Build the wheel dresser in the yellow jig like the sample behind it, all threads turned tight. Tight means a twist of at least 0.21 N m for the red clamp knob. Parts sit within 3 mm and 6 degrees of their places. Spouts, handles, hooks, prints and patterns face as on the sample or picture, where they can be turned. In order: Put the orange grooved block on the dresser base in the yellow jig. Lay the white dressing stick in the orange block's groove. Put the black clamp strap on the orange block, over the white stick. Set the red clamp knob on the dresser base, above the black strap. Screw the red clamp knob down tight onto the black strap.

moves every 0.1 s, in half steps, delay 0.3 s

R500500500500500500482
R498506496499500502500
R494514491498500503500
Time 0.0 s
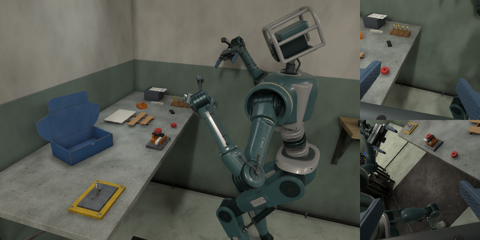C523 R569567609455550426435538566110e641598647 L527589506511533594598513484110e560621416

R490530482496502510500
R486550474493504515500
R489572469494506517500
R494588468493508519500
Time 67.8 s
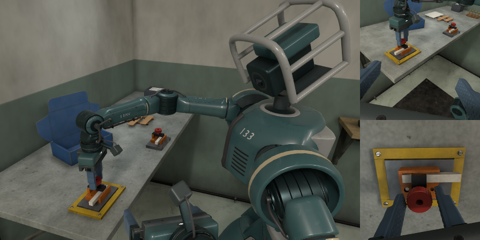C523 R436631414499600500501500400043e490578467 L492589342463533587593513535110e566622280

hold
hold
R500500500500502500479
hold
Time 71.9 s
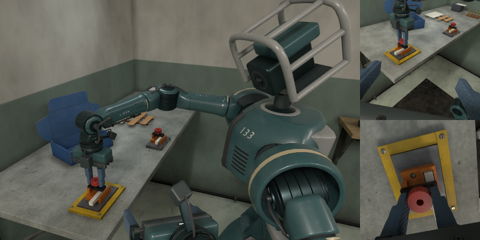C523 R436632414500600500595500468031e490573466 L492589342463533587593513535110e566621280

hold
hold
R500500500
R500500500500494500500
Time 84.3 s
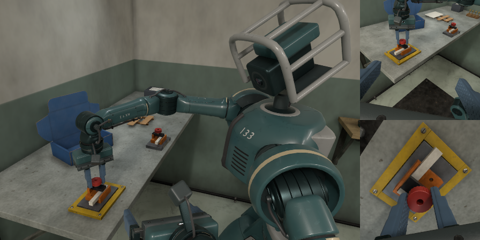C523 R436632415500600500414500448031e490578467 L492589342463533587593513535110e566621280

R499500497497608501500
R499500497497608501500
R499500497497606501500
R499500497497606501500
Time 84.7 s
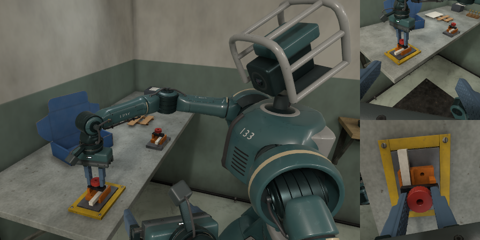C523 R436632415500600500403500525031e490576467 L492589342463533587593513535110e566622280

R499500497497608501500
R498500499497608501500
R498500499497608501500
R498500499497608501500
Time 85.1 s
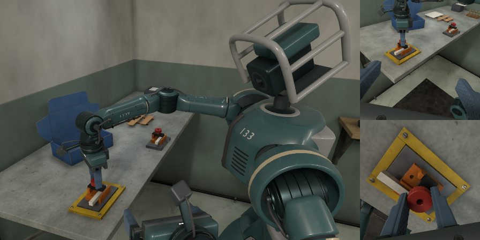C523 R436632415500600500450500586031e490576467 L492589342463533587593513535110e566622280

R498500499499608502500
R498500499499608502500
R498500499499608502500
R498500499499606502500
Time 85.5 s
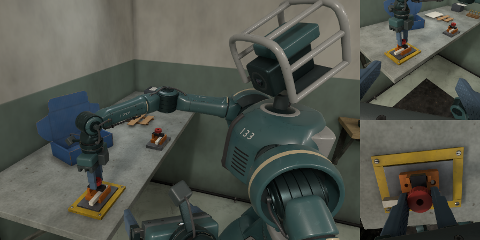C523 R436632414500600500527500596031e490575467 L492589342463533587593513535110e566622280

R498500499499606502500
R498500499499608502500
R498500499499606502500
R500500500499590502500
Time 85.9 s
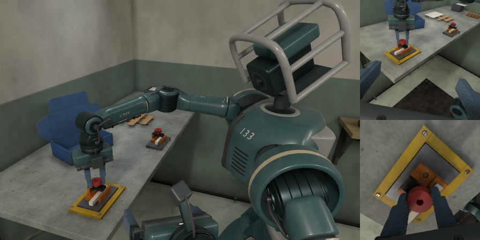C523 R436632414500600500587500549031e490574467 L492589342463533587593513535110e566622280

R500500500499568502500
R500500500499538502500
hold
hold
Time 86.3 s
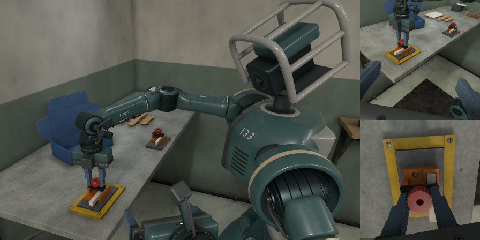C523 R436632414500600500598500481031e490574467 L492589342463533587593513535110e566622280

R500500500499500502511
hold
hold
hold
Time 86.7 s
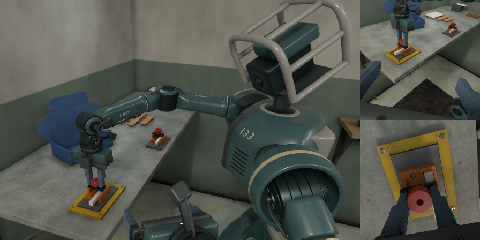C523 R436632414500600500595500470031e490573467 L492589342463533587593513535110e566622280

R498498499502496501500
R498498499502474501500
R500500500500448500500
R502502501500422500500
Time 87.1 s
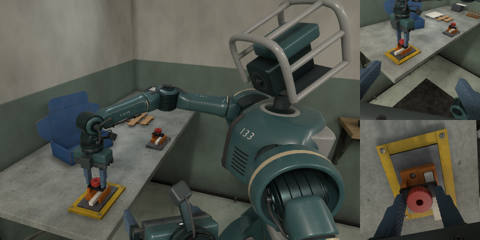C523 R436632414499600499596500470042e490573467 L492589342463533587593513535110e566622280

R500502500500404500500
R500500500500394500500
R500500500500394500500
R500500500502394501500
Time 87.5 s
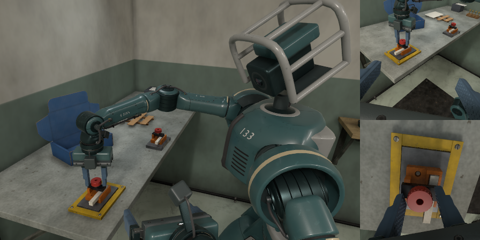C523 R436632414499600499599501514042e490574467 L492589342463533587593513535110e566622280

R500500500502394501500
R500500500500392500500
R500500500500394500500
R499500502500394500500
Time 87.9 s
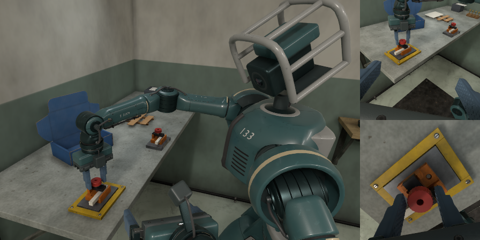C523 R436632414499600499560501580042e490575467 L492589342463533587593513535110e566622280

R500500500500394500500
R500500500500394500500
R500500500502392501500
R500500500502392501500
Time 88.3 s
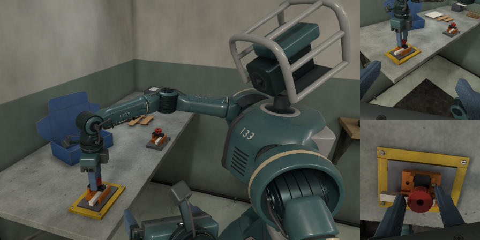C523 R436632414500600499486501599042e490576467 L492589342463533587593513535110e566622280

R501500498500394500500
R500500500500394500500
R500500500500394500500
R500500500500394500500
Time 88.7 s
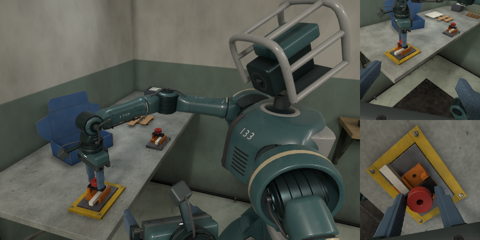C523 R436632414500600500420500559042e490577467 L492589342463533587593513535110e566622280

R500500500500394500500
R500500500500394500500
R500500500500394500500
R500500500500394500500
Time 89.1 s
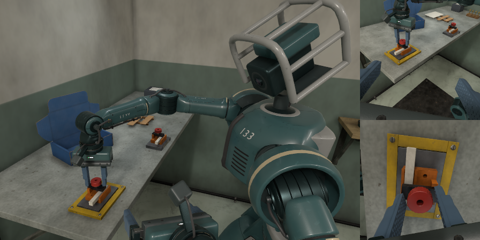C523 R436632414500600500401500485042e490577467 L492589342463533587593513535110e566622280

R500500500502394501500
R499500502502392501500
R500500500500392500500
R500500500500394500500
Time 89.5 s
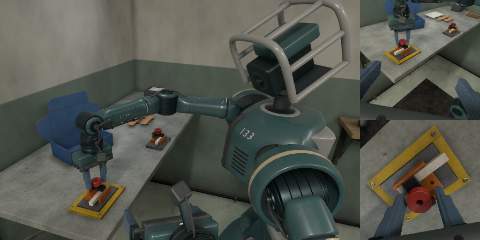C523 R436632414500600500440499420042e490578467 L492589342463533587593513535110e566622280

R500500500500398500500
R500500500500412500500
R500500500502430501500
R500500500502460501500
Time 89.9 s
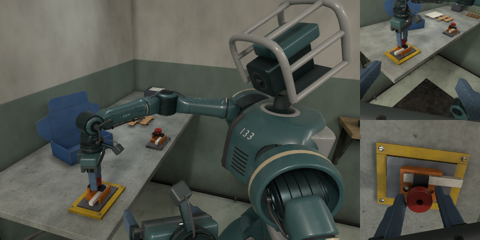C523 R436632414499600500515500401042e490579467 L492589342463533587593513535110e566622280

hold
hold
R500500500500500500479
hold
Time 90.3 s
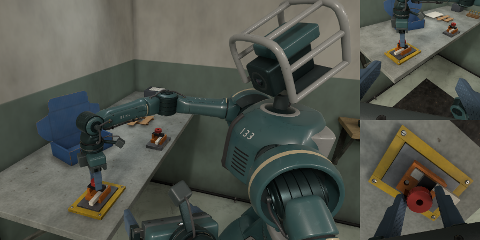C523 R436632414499600500554500416042e490579468 L492589342463533587593513535110e566622280

hold
hold
R500500500500506500500
R500500500498526499500
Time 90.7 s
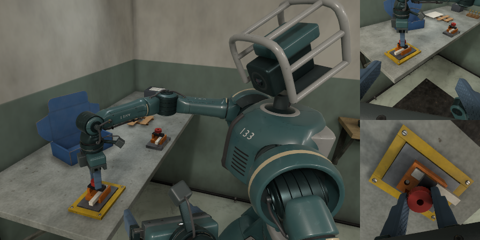C523 R436632414499600500554500416031e490579467 L492589342463533587593513535110e566622280

R500500500498552499500
R500500500498580499500
R500500500498598499500
R500500500498604499500e502492501
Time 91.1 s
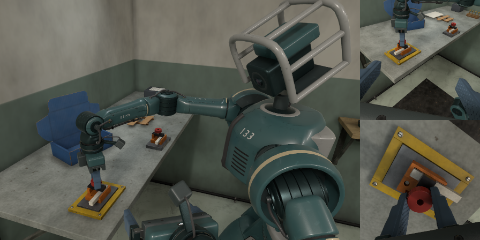C523 R436632414499600500543500410031e490579467 L492589342463533587593513535110e566622280

R501500498498606499500
R501500498497608501500
R501500498497608501500
R501500498497606501500
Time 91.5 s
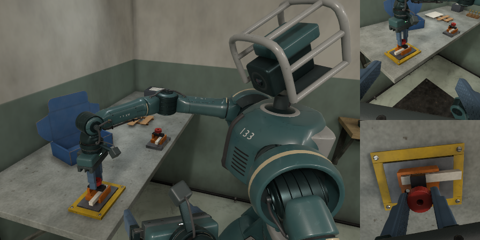C523 R436632414500600501473500404031e490578467 L492589342463533587593513535110e566622280

R501500498497606501500
R499500497497606501500
R499500497497608501500
R499500497499608502500
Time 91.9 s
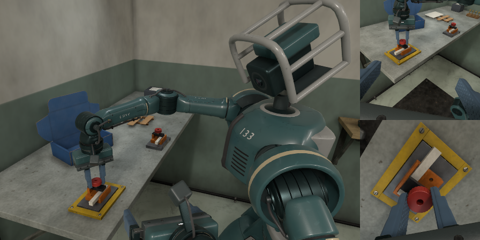C523 R436632415500600501413500451031e490577467 L492589342463533587593513535110e566622280

R498500499499606502500
R498500499499606502500
R498500499499608502500
R498500499499608502500
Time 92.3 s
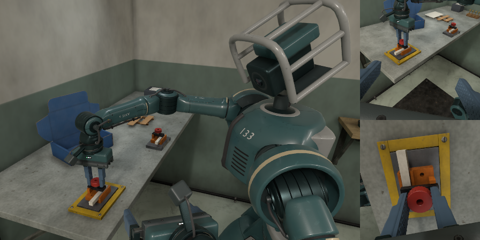C523 R436632414500600500404500528031e490577467 L492589342463533587593513535110e566622280

R498500499499606502500
R498500499499606502500
R498500499499608502500
R498500499500608500500
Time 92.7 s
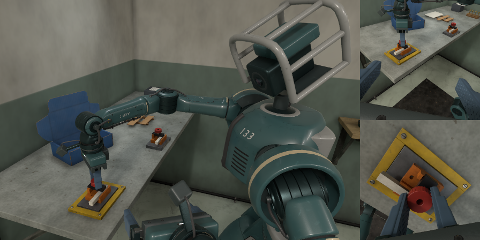C523 R436632414500600500452501588031e490577467 L492589342463533587593513535110e566622280

R498500499500608500500
R498500499500608500500e503488499
R500500500500604500500
R501500498500590500500
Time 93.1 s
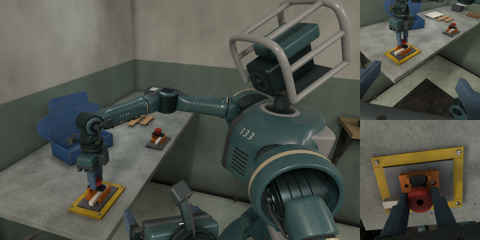C523 R436632414500600500528500596031e490576467 L492589342463533587593513535110e566622280

R501500498500572500500
R501500498500544500500
hold
hold
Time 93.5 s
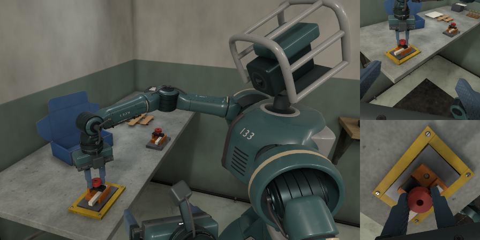C523 R436632414499600500582501557031e490574467 L492589342463533587593513535110e566622280

hold
R500500500498528499500
R500500500498548499500
R500500500500558500500
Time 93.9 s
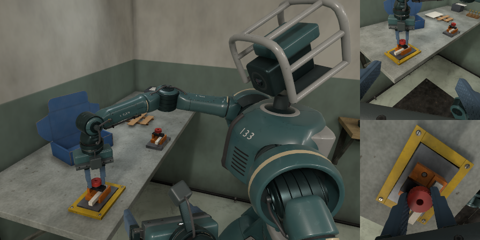C523 R436632414499600500588501547031e490574467 L492589342463533587593513535110e566622280

R499500502500556500500
R499500502500536500500
hold
hold
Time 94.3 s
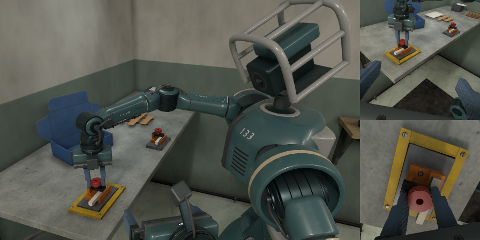C523 R436632414499600500598501518032e490574467 L492589342463533587593513535110e566622280

R500500500500504500516
hold
hold
hold
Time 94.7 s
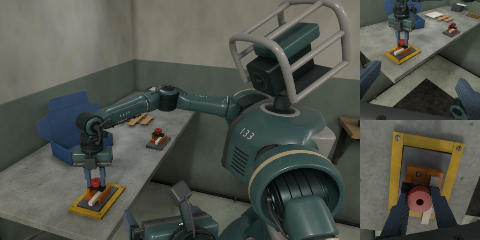C523 R436632414500600500600501509031e490573467 L492589342463533587593513535110e566622280

R500498500
R500492500
R500484500
R500470500
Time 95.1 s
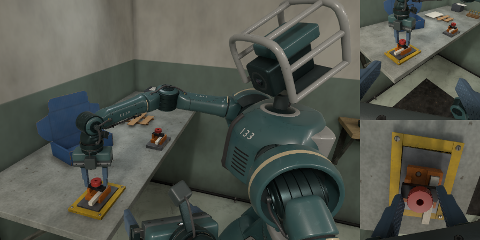C523 R436632414500600500600500507047e490573467 L492589342463533587593513535110e566622280

R502456501499500502522
R507446504497500508500
R512444510496500514500
R520444517493500522500
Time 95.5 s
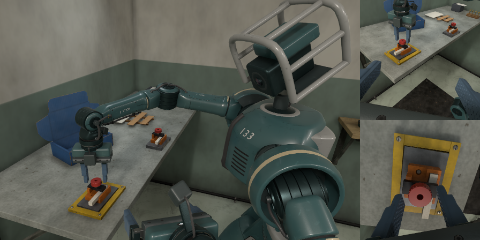C523 R436627414499600499600501507047e491572467 L492589342463533587593513535110e566622280

R525448521491500525500
R529452521489500529500
R529454521489500529500
R529456521490500527500
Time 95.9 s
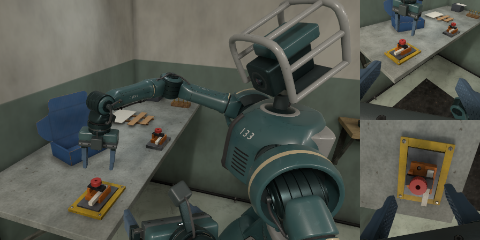C523 R439616417487599496599514507069e493565476 L492589342463533587593513535110e566622280

R524460518492500523500
R516472512495498516500
R509486508497498508500
R504494505
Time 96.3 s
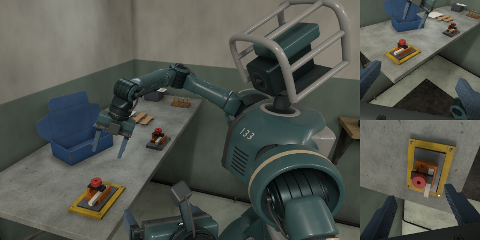C523 R446606422467593488594534505069e500559492 L492589342463533587593513535110e566622280

R502498501
R500500500500500500500
hold
hold
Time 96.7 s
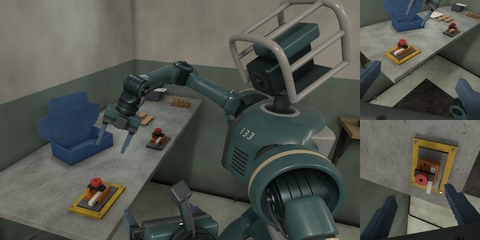C523 R447603423461591486592540505069e504557498 L492589342463533587593513535110e566622280

hold
hold
hold
hold
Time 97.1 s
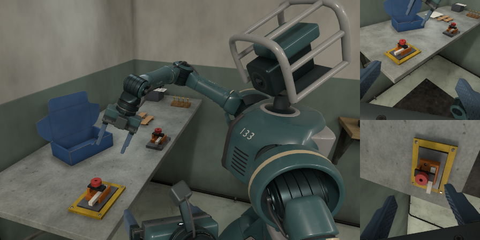C523 R447603423461591486592540505069e504557498 L492589342463533587593513535110e566622280

hold
hold
hold
hold
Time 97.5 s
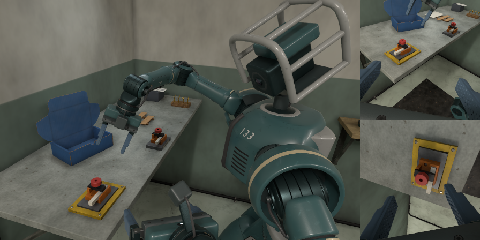C523 R447603423461591486592540505069e504557498 L492589342463533587593513535110e566622280

done
